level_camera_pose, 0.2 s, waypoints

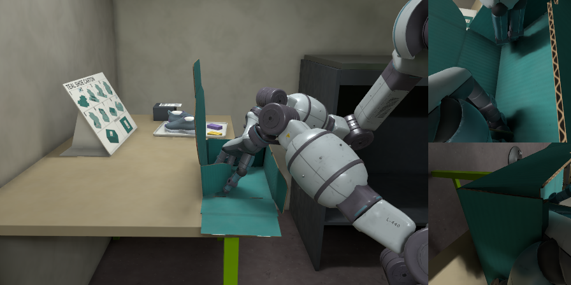R 41 400 1161, -77 60 23, -1 35 -94, 11, tips 22 50 150, 29 84 153, 5 78 155. L 33 411 941, -39 89 -22, 55 3 -83, 2, tips 22 -43 153, 31 -63 152, 7 -68 154. Base. Camera 1217, 0 29 96, 100 -1 0
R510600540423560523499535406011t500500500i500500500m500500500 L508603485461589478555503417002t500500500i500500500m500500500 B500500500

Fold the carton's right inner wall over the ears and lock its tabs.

R510605541420553529491537407000t504526488i500475494m501485494 L508607485463590477554501416016t501506500i501486502m500492500
